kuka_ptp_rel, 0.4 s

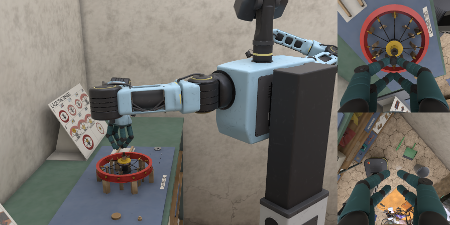R joints 112 88 -85 127 -72 111 -48, 332 -341 333, 0 0 -100, 1 -100 0, 13, tips 19 -14 131, 19 15 131, -19 15 131, -19 -14 131. L joints 89 71 -94 112 -96 91 -119, 429 329 172, -3 11 -99, -95 -33 -1, 11, tips 19 12 130, 19 -14 130, -19 -5 130, -19 5 130. Torso joints 754. Base. Camera -687 904 683, 77 -56 -30, -59 -81 -2

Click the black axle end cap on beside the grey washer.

R: PTP_REL {A1 -0.01, A2 0.13, A3 -0.01, A4 0.01, A5 -0.03, A6 0.00, A7 -0.13}
L: PTP_REL {A1 -1.06, A2 -0.25, A3 -0.42, A4 -0.29, A5 -0.87, A6 -1.18, A7 0.12}
L: GRIP(0.0)
